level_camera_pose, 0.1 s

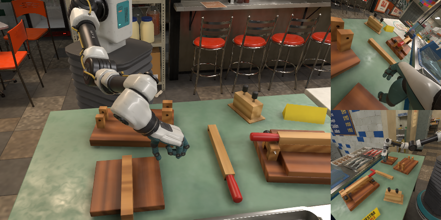R 9 554 571, 0 100 0, 96 0 27, 42, tips 15 19 124, 24 75 125, 6 75 125, -10 40 66, -21 39 59. Base. Camera 1479, 0 57 82, 100 0 0
R502638393500600500596500527042t500500500i500500500m500500500r500500500l500500500 B500500500

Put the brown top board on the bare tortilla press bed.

R498639391500600500597500525042
